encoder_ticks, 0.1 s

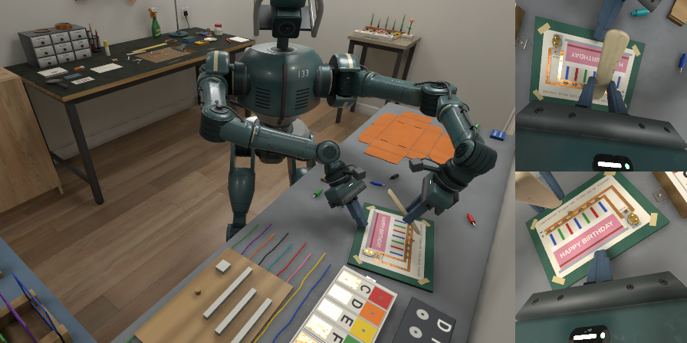R joints 89 -2 -100 81 -125 50 -123, 521 187 24, 50 47 -73, 67 -74 -1, 0. L joints 100 41 -104 58 121 -93 -101, 551 288 78, -17 -33 -93, -89 46 0, 23. Torso joints 265. Base. Camera 1166 -132 635, -82 5 -57, 4 100 3
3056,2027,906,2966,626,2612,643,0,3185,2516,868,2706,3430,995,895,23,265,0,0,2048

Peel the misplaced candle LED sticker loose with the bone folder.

3050,2023,902,2956,632,2610,638,0,3172,2489,879,2662,3418,946,781,0,264,0,0,2048
